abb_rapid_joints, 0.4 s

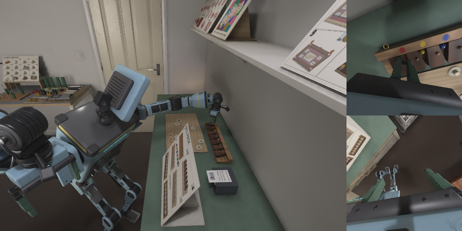R joints 33 136 30 91 140 -109 23, 376 -381 385, 0 0 -100, 0 -100 0, 110. L joints 122 61 -72 42 -103 101 -20, 541 656 67, -2 0 -100, -1 -100 0, 14. Torso joints 309. Base. Camera 794 -489 793, -41 76 -51, 88 47 0
T_ROB_R: MoveAbsJ [32.9,135.6,30.0,91.3,139.7,-109.1,23.2], vmax, fine, tool0;
T_ROB_R: g_MoveTo 110.0;
T_ROB_L: MoveAbsJ [121.6,60.6,-71.9,42.5,-103.1,101.5,-20.4], vmax, fine, tool0;
T_ROB_L: g_MoveTo 13.7;
Set_torso [309.4];
Set_base [0.0,0.0,0.0];

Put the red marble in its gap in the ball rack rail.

T_ROB_L: MoveAbsJ [121.4,60.7,-72.0,42.5,-103.2,101.0,-20.5], vmax, fine, tool0;
T_ROB_L: g_MoveTo 0.0;
Set_base [-0.1,0.0,0.0];
